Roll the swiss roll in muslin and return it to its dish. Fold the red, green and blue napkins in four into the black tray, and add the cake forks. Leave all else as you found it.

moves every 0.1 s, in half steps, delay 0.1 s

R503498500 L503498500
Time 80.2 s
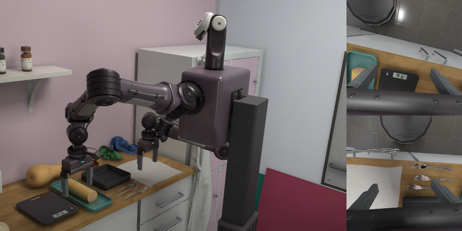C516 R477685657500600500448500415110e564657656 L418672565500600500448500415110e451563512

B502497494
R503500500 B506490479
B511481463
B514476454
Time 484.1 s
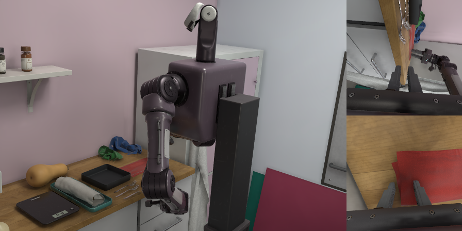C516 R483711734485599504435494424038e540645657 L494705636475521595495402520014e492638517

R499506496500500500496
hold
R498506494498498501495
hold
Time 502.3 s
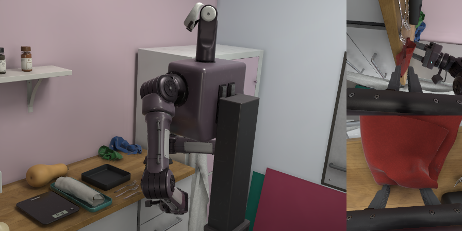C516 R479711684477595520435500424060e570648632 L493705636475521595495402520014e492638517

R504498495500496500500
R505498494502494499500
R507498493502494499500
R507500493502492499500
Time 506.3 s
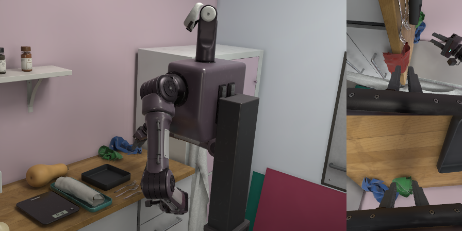C516 R458683710456582537436500424032e556649641 L493705636475521595495402520014e492638517

R500498500501500502497
R502500499500500500500
hold
hold
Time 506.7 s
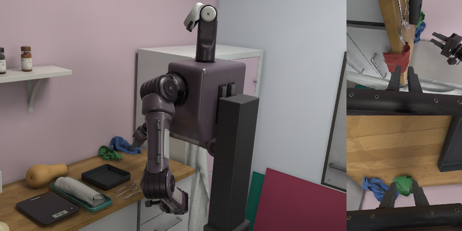C516 R458683710456582537435500424029e556649641 L493705636475521595495402520014e492638517

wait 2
R504498495498502501500
R507500493496504501500
R509502489491508501503
R510504483488512504500
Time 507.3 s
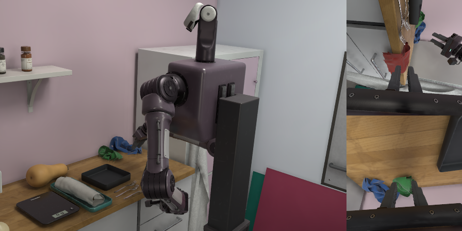C516 R458684709457582537434499425029e556649640 L493705636475521595495402520014e492638517

R512506479483516504500
R516506474481520504504
R519508472478522503500
R521510471476524504500
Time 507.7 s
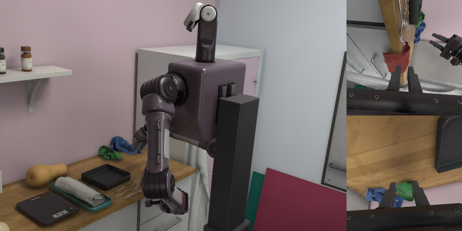C516 R461685705459585531426488434033e555649636 L493705636475521595495402520014e492638517

R520510469476524504500e502498482
R520510466475526503500e510498490
R523510467475528503500e513498491
R521510471475526503503e512498486
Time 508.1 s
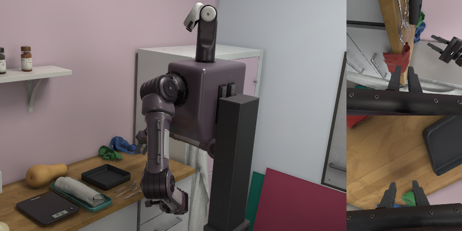C516 R466688697462590522414474456033e557648630 L493705636475521595495402520014e492638517

R513506481485516503500e515500497
Re516502509
R502500499500500500500
R503500500e512502514
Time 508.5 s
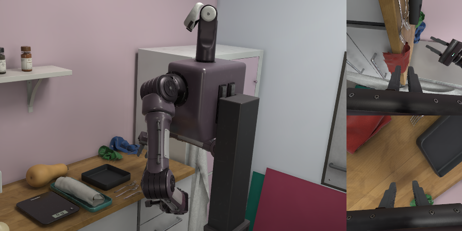C516 R468689694462591518411469467034e560648631 L493705636475521595495402520014e492638517

R509502489493510500500e513500505
R520508476483522500500e506498484
R521510471480526502500e499496474
R520510473481526501500e501496477
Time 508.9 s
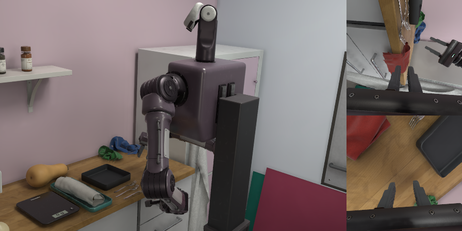C516 R470690692464592515408468477036e562648631 L493705636475521595495402520014e492638517

R520508476486524498503e505498489
R517508483488522496500e508500501
R517510483488522494500e512502511
R520510486490522492500
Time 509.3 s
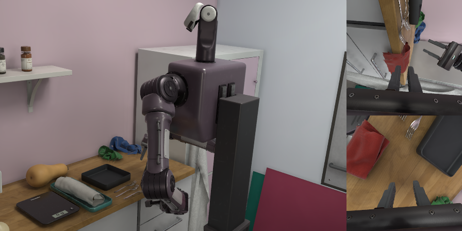C516 R473692687467594510406467498036e563648628 L493705636475521595495402520014e492638517

R520508486493524493500
R520510483491524491500
R519510485491524491500
R519510485490524492500
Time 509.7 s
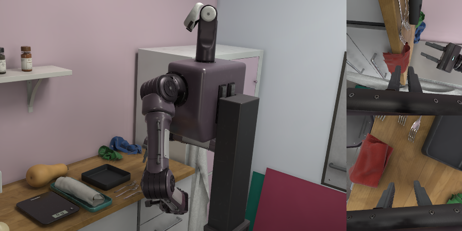C516 R477695684475596508405474518039e567648632 L493705636475521595495402520014e492638517

R519510485489524491500
R519510485490524490503
R517510486491524491500
R517510486491524491500
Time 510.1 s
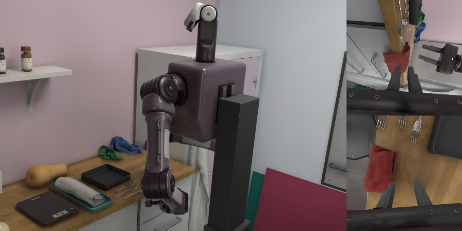C516 R481697680483598505409482537039e568649636 L493705636475521595495402520014e492638517

R515508487491522491500
R514508488493520493500
R514508488493518493500
R512506489493518493500
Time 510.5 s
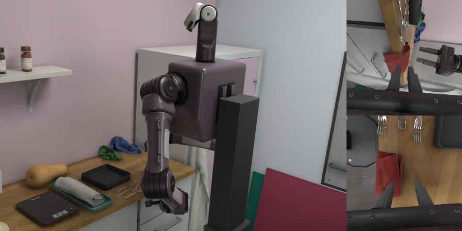C516 R485700677491600501417492555042e568649640 L493705636475521595495402520014e492638517

R510504490494514495500
R508504494495512496500
R507504495498508497500
R505502497499504498500
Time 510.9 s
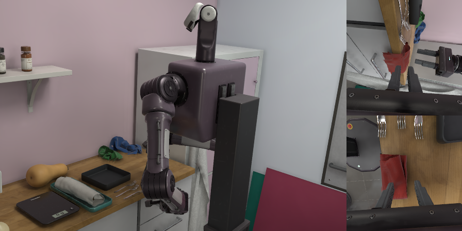C516 R486701676494600497422497563042e568649640 L493705636475521595495402520014e492638517

hold
R503498498
hold
hold
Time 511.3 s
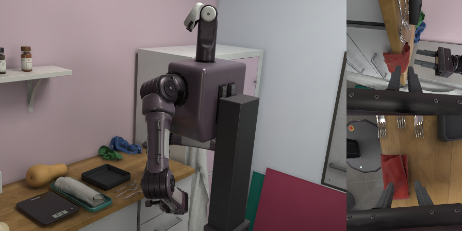C516 R487701676495600497423498564042e568649641 L493705636475521595495402520014e492638517

R502502499500502500500
R502506499
R502512499500500497500
R502518496
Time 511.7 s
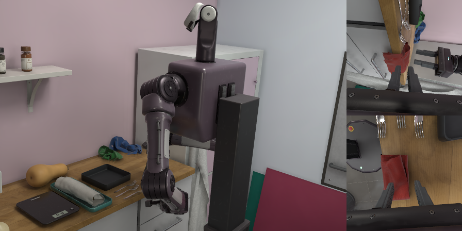C516 R487702675495600497424499565042e568649640 L493705636475521595495402520014e492638517

R502520496500500497500
R505522497500500497500
R503522498500500497500
R503522498500500497500
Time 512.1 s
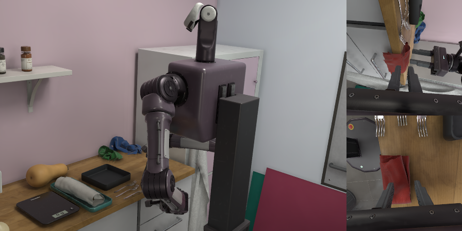C516 R487706675498600497424500565042e567649639 L493705636475521595495402520014e492638517

R503518498
R502514499
R502510499
R502506499
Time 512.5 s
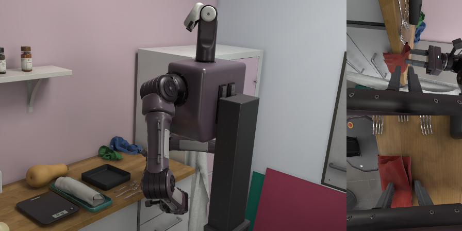C516 R487711675499600497424501565042e565649637 L493705636475521595495402520014e492638517

R502506499
R502506499
hold
R502506499
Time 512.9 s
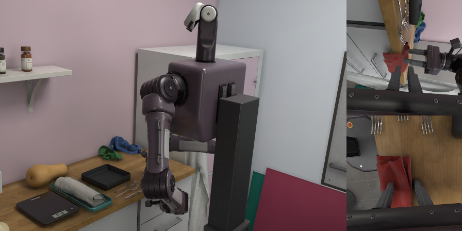C516 R487712675499600497424501565042e565649637 L494705636475521595495402520014e492638517

hold
R502506499500500500497
R503506498
R503506498501500502493
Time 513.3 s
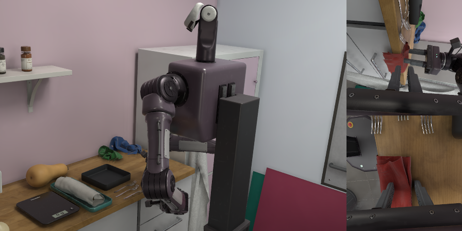C516 R487712675500600497424502565042e565649638 L494705636475521595495402520014e492638517

R503506498
R503506498501500502495
R503506498500500500500
R503506498500500500494
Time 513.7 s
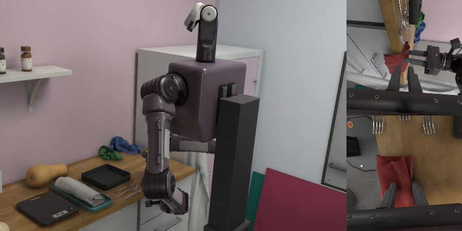C516 R488712674499600497424501565031e565649637 L494705636475521595495402520014e492638517

R505506497
R507506495501500502496
R508506494
R507506495500500500496
